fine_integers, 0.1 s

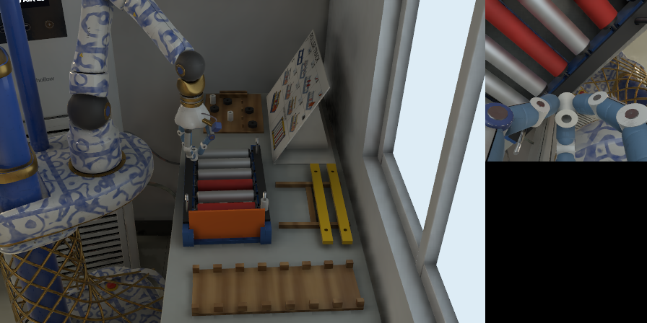R 270 -199 164, 0 1 -100, -97 24 0, 15, tips 0 -15 146, 14 8 146, -14 7 147. Base. Camera -302 -1437 1071, 41 71 -57, 87 -50 0
26992,-19880,16392,-19290,24703,140,1489,0,-1532,14630,1355,765,14628,-1359,735,14656,0,0,0

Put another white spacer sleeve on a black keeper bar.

23570,-24716,16677,-17038,26512,12,35,0,-1013,14430,775,447,14274,-753,408,14295,-7,-6,1
